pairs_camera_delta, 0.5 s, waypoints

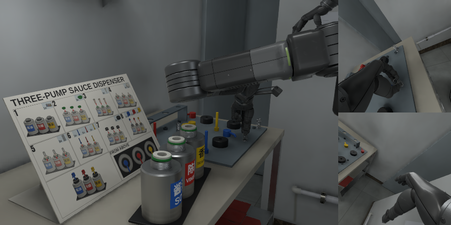R 623 -340 1405, 0 96 27, -83 -16 54, 96, tips 15 -12 123, 21 106 124, 4 106 125, -13 107 122, -28 104 102. L 278 67 1138, 0 96 27, -22 26 -94, 11, tips 16 -34 124, 23 -60 125, 7 -60 125, -10 -40 61, -21 -40 55. Base. Camera 421, 0 -96 -27

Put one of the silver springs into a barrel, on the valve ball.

R: position x=+0 y=+0 z=+0 rotation rx=-0.1 ry=+0.1 rz=+0.3 thumb thumb_x=+0 thumb_y=+0 thumb_z=+0 | L: position x=-5 y=-22 z=-14 grip=-11 thumb thumb_x=+1 thumb_y=-8 thumb_z=-2 index index_x=-1 index_y=+5 index_z=-2 middle middle_x=+0 middle_y=+4 middle_z=-2 ring ring_x=+0 ring_y=+0 ring_z=-3 little little_x=+0 little_y=+0 little_z=-3 | base forward=+0 left=+0 turn_left=+0.0
